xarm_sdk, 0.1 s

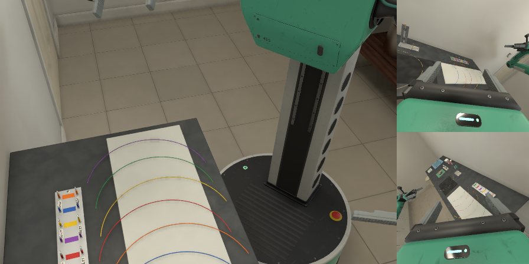R 478 -226 1238, 74 45 -50, 36 -89 -26, 110. L 609 355 1079, 43 -90 -7, -83 -42 36, 106. Camera 1003 358 1621, -58 -44 -68, -60 80 0
right.set_servo_cartesian([477.6, -225.8, 1238.4, -152.1, -55.6, -1.6])
right.set_gripper_position(850)
left.set_servo_cartesian([609.1, 354.9, 1079.1, 101.2, -68.6, 14.9])
left.set_gripper_position(817)

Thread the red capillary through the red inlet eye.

right.set_servo_cartesian([477.8, -225.7, 1238.5, -152.0, -55.7, -1.6])
left.set_servo_cartesian([612.9, 334.9, 1076.4, 106.6, -67.1, 11.8])
left.set_gripper_position(763)
